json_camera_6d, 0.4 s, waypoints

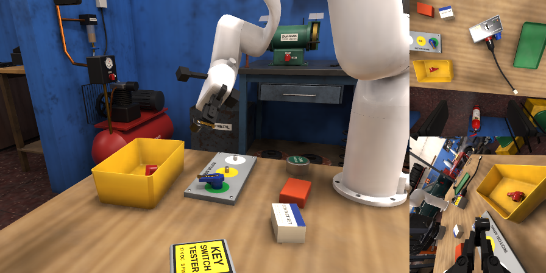R 9 -47 649, -22 70 -67, -46 53 71, 9. L -163 -141 271, 3 94 33, -26 32 -91, 89. Camera 290, -3 -94 -33
{"right": {"position": [0.009, -0.047, 0.649], "rotation": [-0.858, -0.471, -0.207, -0.463, 0.531, 0.710], "gripper": 0.009}, "left": {"position": [-0.163, -0.141, 0.271], "rotation": [0.965, 0.061, -0.256, -0.261, 0.323, -0.910], "gripper": 0.089}}

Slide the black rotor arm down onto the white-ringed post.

{"right": {"position": [0.069, -0.041, 0.673], "rotation": [-0.944, -0.237, 0.230, -0.083, 0.844, 0.531], "gripper": 0.000}, "left": {"position": [-0.163, -0.141, 0.271], "rotation": [0.965, 0.060, -0.256, -0.261, 0.322, -0.910], "gripper": 0.089}}
